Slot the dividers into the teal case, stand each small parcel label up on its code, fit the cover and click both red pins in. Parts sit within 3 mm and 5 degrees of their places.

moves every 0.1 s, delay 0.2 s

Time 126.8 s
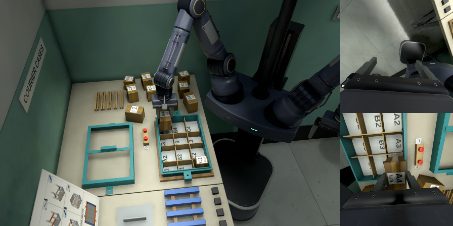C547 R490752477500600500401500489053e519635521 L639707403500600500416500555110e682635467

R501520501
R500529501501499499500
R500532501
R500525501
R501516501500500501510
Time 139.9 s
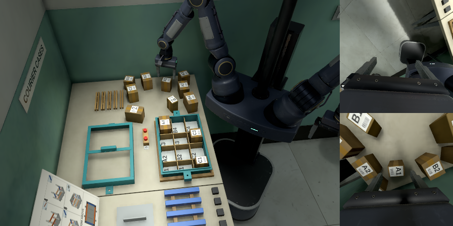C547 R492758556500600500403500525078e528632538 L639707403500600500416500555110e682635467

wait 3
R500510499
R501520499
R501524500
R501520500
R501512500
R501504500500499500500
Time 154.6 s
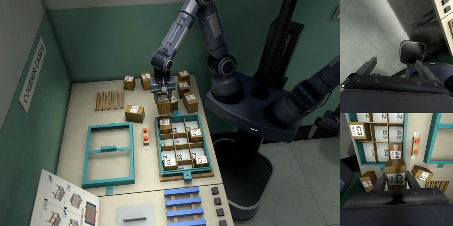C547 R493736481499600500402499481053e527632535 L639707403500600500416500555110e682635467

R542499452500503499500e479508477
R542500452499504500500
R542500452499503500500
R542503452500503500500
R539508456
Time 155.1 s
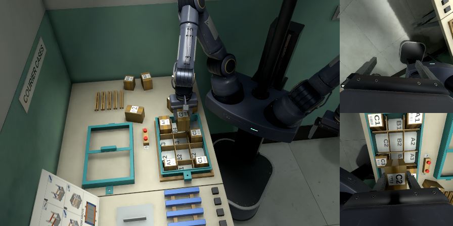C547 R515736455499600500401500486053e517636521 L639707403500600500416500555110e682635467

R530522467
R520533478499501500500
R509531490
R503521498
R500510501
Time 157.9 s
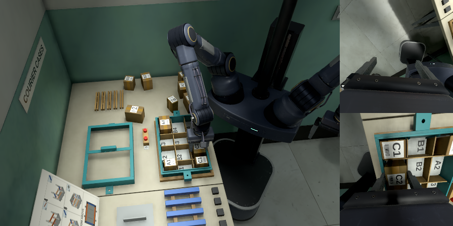C547 R529767439500600501401500488058e509651489 L639707403500600500416500555110e682635467

hold
R500491501
R500482502
R497473507500503500500
R492469516500506500500
R484477531500509499500
R476489546500512499539
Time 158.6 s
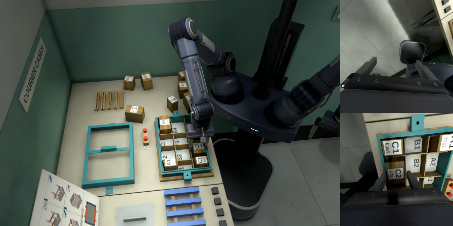C547 R527757442500600501400500492058e511645497 L639707403500600500416500555110e682635467

R471497555500515499500
R470499558500517500500
R469499560500519500500
R469499559500520500500
R469499559500521500500
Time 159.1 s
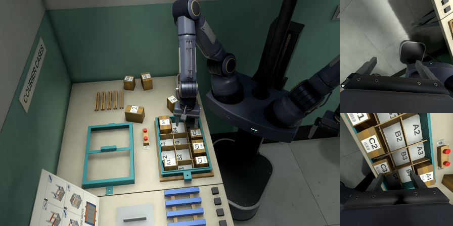C547 R512754470501600500402501520089e515637522 L639707403500600500416500555110e682635467

R469499560501521500500
R470498559501521500500
R469499558501522501500
R468499560500523501500
R469499560500522500500
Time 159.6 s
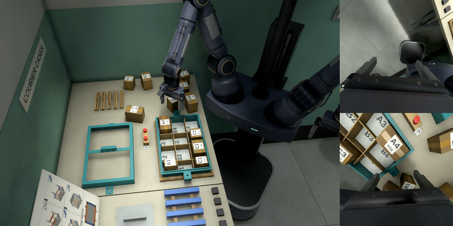C547 R496753501501600500417501556097e526632537 L639707403500600500416500555110e682635467

R468499560501521500500
R468499559501520500500
R469499559501520501500
R469499559501519501500
R469499558501517500500
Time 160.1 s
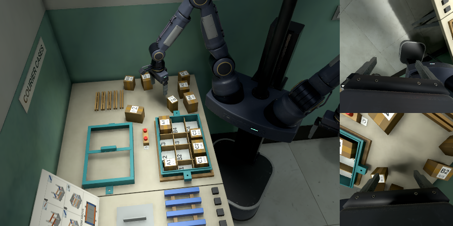C547 R479753533501600499445501584097e527633539 L639707403500600500416500555110e682635467

R470500557500515500500
R473502551500513501500
R477506544501510501500e479516511
R486511527501505500500
R495514512500502500500
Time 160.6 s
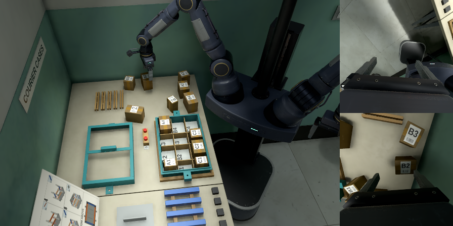C547 R464754561500600500469500595097e515640543 L639707403500600500416500555110e682635467

R499510503
hold
hold
hold
hold
hold
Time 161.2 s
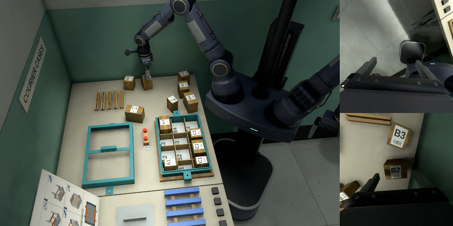C547 R462758564500600500471500596097e512643544 L639707403500600500416500555110e682635467

R501500499
hold
R501499499
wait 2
R501510500
R501519499
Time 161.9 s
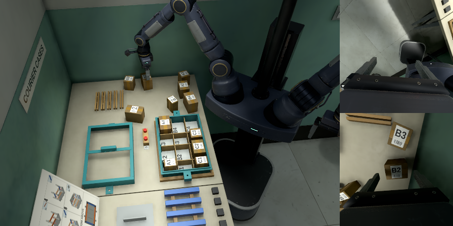C547 R462758564500600500471500596097e512642544 L639707403500600500416500555110e682635467

R501522499
R500520500
R501512500
hold
R501499500
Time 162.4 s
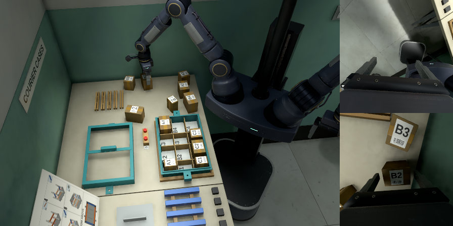C547 R462768564500600500471500596097e506647545 L639707403500600500416500555110e682635467

R500499500500500500473
hold
hold
R501499500
hold
hold
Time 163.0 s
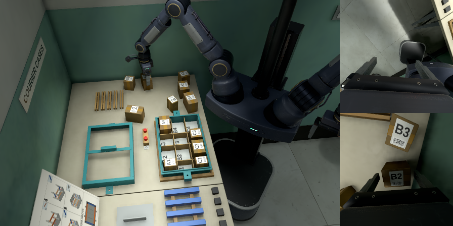C547 R462768564500600500471500596090e506647545 L639707403500600500416500555110e682635467

R501500500500500500496
hold
hold
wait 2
R501491500
R501480499
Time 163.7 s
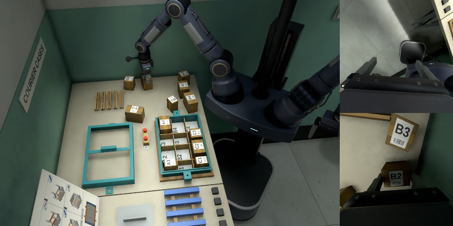C547 R462768564500600500471500596072e506647545 L639707403500600500416500555110e682635467

R502464496
R505452489
R511452474
R518462458500501500500
R522478447500502500500
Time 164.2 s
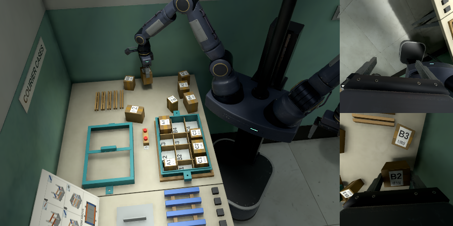C547 R464750558500600500471500596072e519637542 L639707403500600500416500555110e682635467

R523491442500502500500
R524498440500502500500
R525500438500503500500
R525500439499503499500
R524499438499503499500
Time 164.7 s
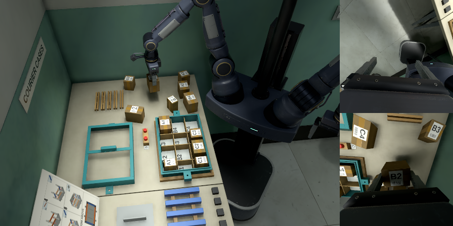C547 R477744528500600501475499597072e532631540 L639707403500600500416500555110e682635467

R524499440499504500500
R524500439500504500500
R525500439500504500500
R524499438499503500500
R524499438499503500500
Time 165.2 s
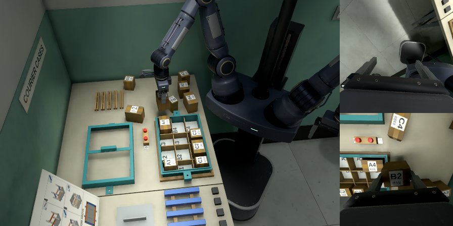C547 R489744495500600501481499598072e528632537 L639707403500600500416500555110e682635467

R524499440499504499500
R525500439499504499500
R525499438499503500500e476512464
R524499440500502500500e480513460
R523501443500502500500e486514457
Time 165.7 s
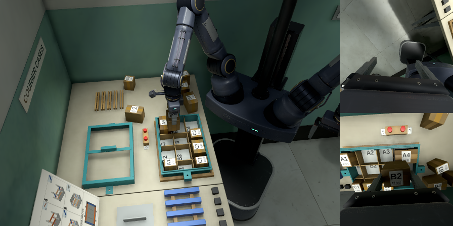C547 R502744461500600500486500599072e516637521 L639707403500600500416500555110e682635467

R520510450499502500500
R516519462
R509521479499501500500
R504518492
R500511500
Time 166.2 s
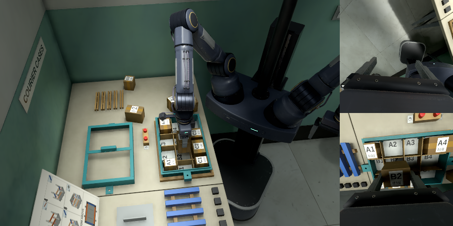C547 R512751438500600500489500599072e510645500 L639707403500600500416500555110e682635467

hold
R500500501
hold
hold
hold
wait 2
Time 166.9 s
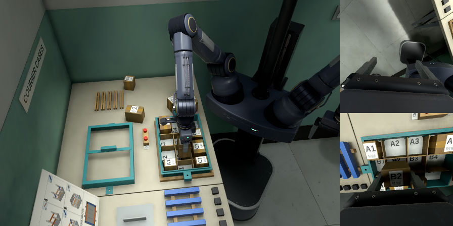C547 R512754438500600500489500599072e509646499 L639707403500600500416500555110e682635467

R500499502
hold
R500499502
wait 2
R500507501
R500516501
R500524501
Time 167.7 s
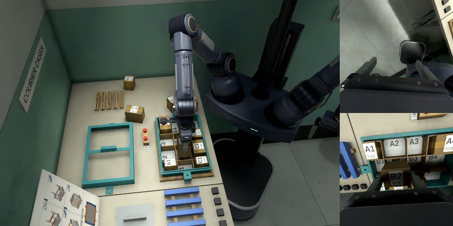C547 R512754438500600500489500599072e509646498 L639707403500600500416500555110e682635467

R500525501
R500521501
R500513501500500500510
R501505501500500500505
R501501501
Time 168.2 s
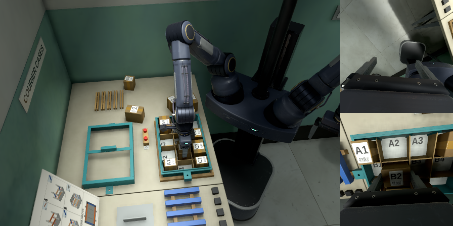C547 R511766438500600500489500599072e507651492 L639707403500600500416500555110e682635467

hold
hold
hold
hold
hold
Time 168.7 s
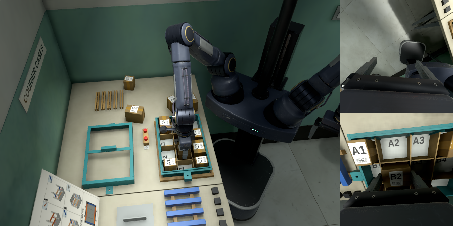C547 R512767438500600500489500599077e507651492 L639707403500600500416500555110e682635467

R500490501
R500481502
R497472507
R491470515500501500500e503485528
R482478531500502500500e500486536
R473492546500503500500
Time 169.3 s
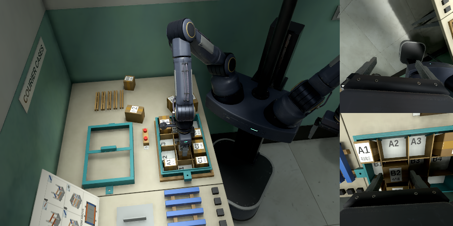C547 R511758440500600500489500599077e509646500 L639707403500600500416500555110e682635467

R468498555500503500500
R466500558500503500500
R466500559500503500500
R467499558500503500500
R466499559501504500500
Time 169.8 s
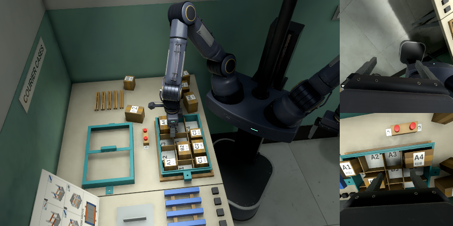C547 R495755465500600499494501600077e511640521 L639707403500600500416500555110e682635467

R466499558501504500500
R466500558500504500500
R466500559500504500500
R466499558500503501500
R465499558501503501500
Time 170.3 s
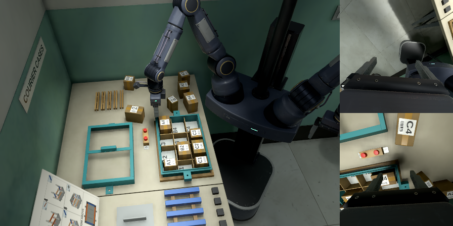C547 R477754496501600499501501600077e515638534 L639707403500600500416500555110e682635467

R466499557501504500500
R467500557500504500500e491509514
R466500558500503500500e489511516
R467500558501503500500
R466499558501503501500
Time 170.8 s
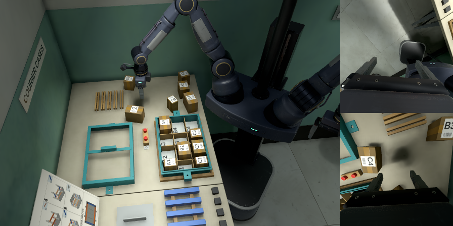C547 R458754527501600499508501600077e512642541 L639707403500600500416500555110e682635467

R467500556500503501500
R470502552
R475506543500501500500
R484511527
R494514512501501501500
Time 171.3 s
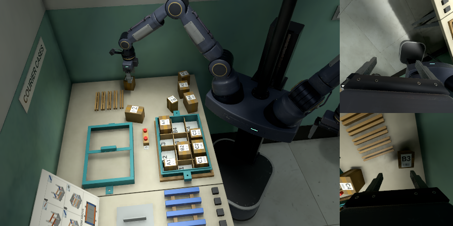C547 R441755556501600499513501599077e502652548 L639707403500600500416500555110e682635467

R499510503
hold
hold
hold
hold
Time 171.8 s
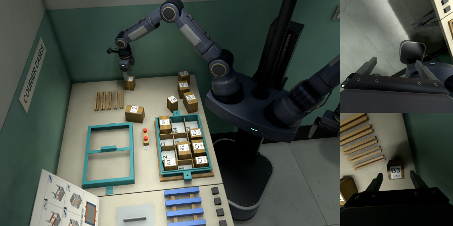C547 R438760561500600500514500599077e500655550 L639707403500600500416500555110e682635467

hold
R502499499
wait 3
R501509499
R502519498
R502523499
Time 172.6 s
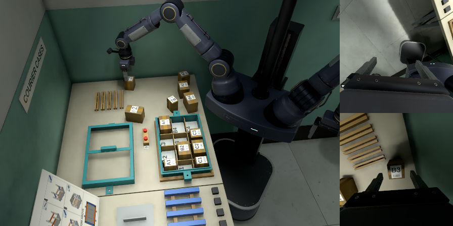C547 R438760561500600500514500599077e499655549 L639707403500600500416500555110e682635467

R501520500
R501512500
hold
R501499500
R501499500500500500474
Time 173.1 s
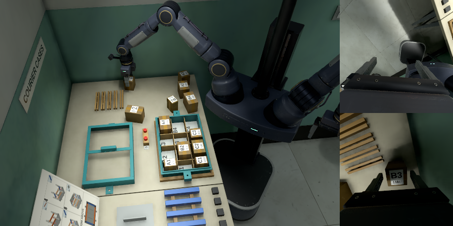C547 R438770561500600500514500599077e496659550 L639707403500600500416500555110e682635467

hold
hold
hold
hold
R501499500500500500496
hold
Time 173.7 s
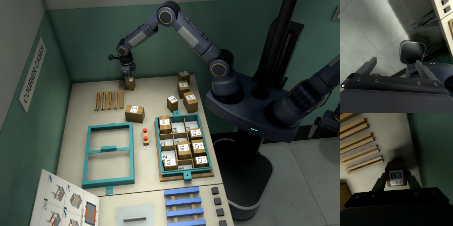C547 R438770561500600500514500599053e496659550 L639707403500600500416500555110e682635467

hold
R501491500
R501481500
R502465498
R505452494
R512448483500499500500e527471493
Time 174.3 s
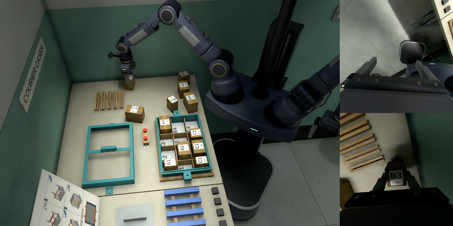C547 R438762560500600500514500599053e499655549 L638707403500600500416500555110e682635467

R521454471
R530471460500498500500
R534486452500497499500
R536495448500496499500
R537498447499496500500
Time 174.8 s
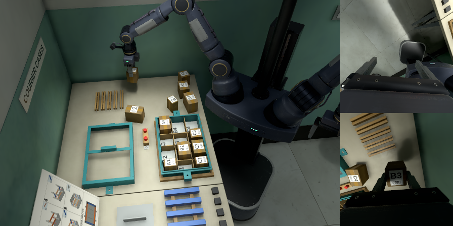C547 R450743544500600501511499599053e514640543 L639707403500600500416500555110e682635467

R537499449499496500500
R537499448499496500500
R537499447500496499500
R538499447500496499500
R537500448500495500500
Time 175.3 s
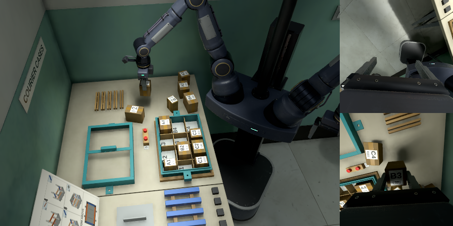C547 R469743516500600500503500600053e524634539 L639707403500600500416500555110e682635467

R537500448499495500500
R537499447499496500500
R536499448499496499500
R537499447500496499500
R537500447500496500500e480507484
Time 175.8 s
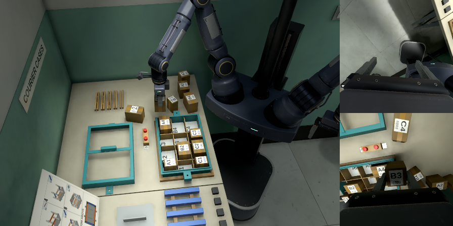C547 R489743488500600500495500600053e524634536 L639707403500600500416500555110e682635467

R537501448499497500500
R535504452499498499500
R529515460500498499500
R520526471
R510526485
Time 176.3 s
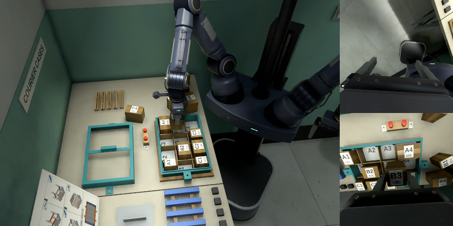C547 R507746461501600501489499599053e512639522 L639707403500600500416500555110e682635467

R504519495
R502510500
R501504502
hold
hold
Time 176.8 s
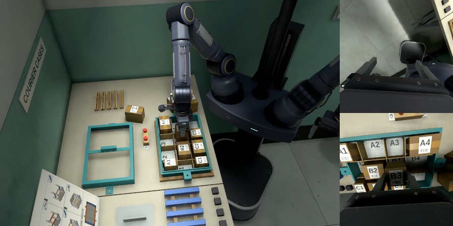C547 R510755457501600501489500599053e508643514 L639707403500600500416500555110e682635467

hold
hold
hold
R500499502
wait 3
R501507501499499500500
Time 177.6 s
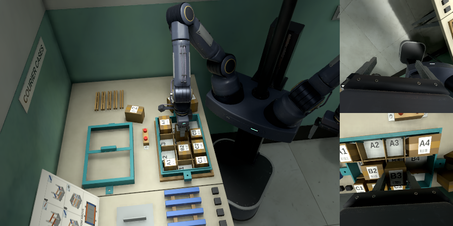C547 R510755458501600500489500599053e508643514 L639707403500600500416500555110e682635467

R501516501
R501524501
R501527501
R501521501e490512488
R500513501500500501510
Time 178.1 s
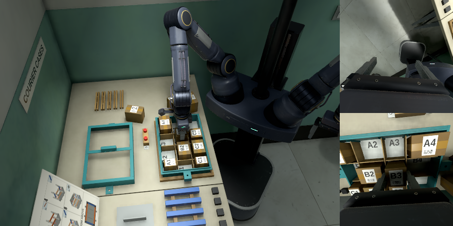C547 R510764457501600500488500599053e504647509 L639707403500600500416500555110e682635467

R500506501500500500505
R501501501500500500500
hold
hold
hold
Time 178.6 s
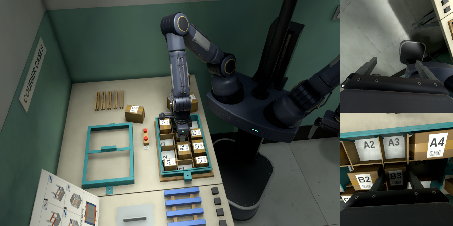C547 R510768458501600500488500599058e502649507 L639707403500600500416500555110e682635467

hold
hold
R500492501
R500483501
R499471502499501499500
R496464504500502499500
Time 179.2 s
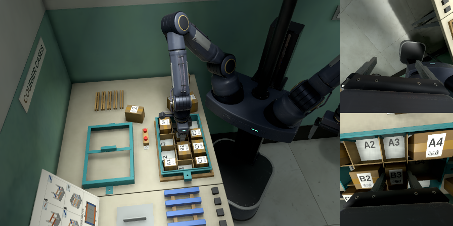C547 R510765458501600500488500599058e504647509 L639707403500600500416500555110e682635467

R485471512500504498500
R473484521500505497520
R461495529500506496500
R454498534501507495500e495503524
R450499537501508495500e493506523
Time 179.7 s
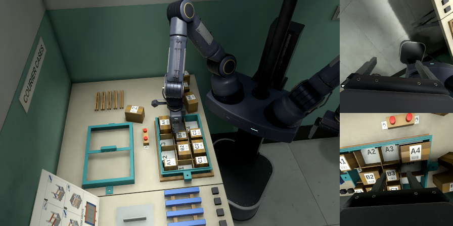C547 R499753465505600499496501600058e508642522 L639707403500600500416500555110e682635467

R450499537500508495500
R450499537500508495500
R450499537500508495500
R451499536499507495500
R452499535499506496500
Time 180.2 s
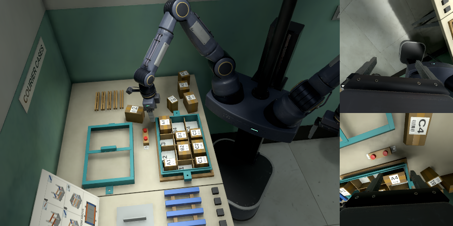C547 R472753485515599498511500599078e503646532 L639707403500600500416500555110e682635467

R457502532500505497500
R466507525500504498500e483519507
R479512516
R492513507
R498508501
